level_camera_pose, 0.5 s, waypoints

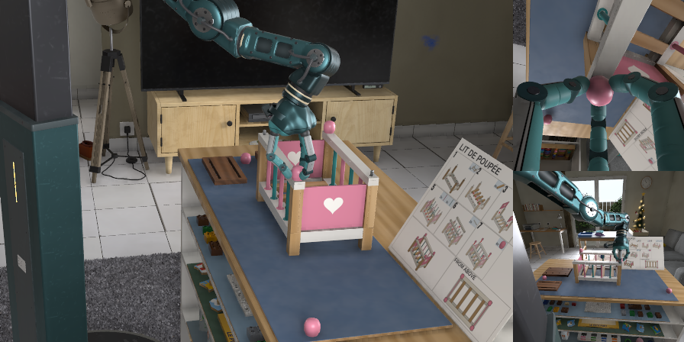R 112 588 1515, 16 99 -2, 99 -16 7, 23, tips 0 -20 151, 19 11 151, -16 9 152. Base. Camera 795, 1 36 93, 100 -4 0
R528647629516599498599484507023t500500500i500500500m500500500 B500500500

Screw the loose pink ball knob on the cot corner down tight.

R528647629512599488569483430009t500520490i473484483m526484482
